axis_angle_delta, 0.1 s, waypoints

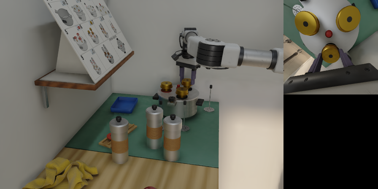R 729 -238 151, 0 -1 -100, 92 -38 0, 52. Base. Camera 466 1092 633, 33 -86 -38, -94 -35 -1

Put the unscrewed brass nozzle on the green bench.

position: 0.0 0.0 0.3; rotation: 0.00 0.00 1.00 24.7; gripper: 4.3
base: 0.0 0.0 0.0
